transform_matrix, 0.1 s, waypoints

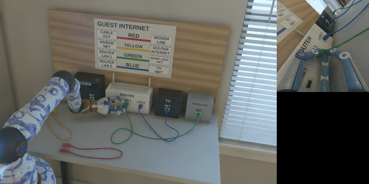R 706 -241 49, 43 -90 -10, -20 1 -98, 8, tips 0 -13 147, 10 9 145, -2 10 143. Base. Camera -616 -497 848, 87 12 -47, 16 -99 4
matrix: -0.881 -0.201 0.429 0.706 -0.440 0.008 -0.898 -0.241 0.177 -0.979 -0.096 0.049; gripper: 0.008; thumb: 0.000 -0.013 0.147; index: 0.010 0.009 0.145; middle: -0.002 0.010 0.143
base: 0.000 0.000 0.000

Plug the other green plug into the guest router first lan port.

matrix: -0.875 -0.207 0.438 0.710 -0.447 -0.003 -0.894 -0.239 0.186 -0.978 -0.090 0.049; gripper: 0.023; thumb: 0.000 0.014 0.128; index: -0.019 -0.010 0.121; middle: 0.019 -0.011 0.121
base: 0.000 0.001 0.000
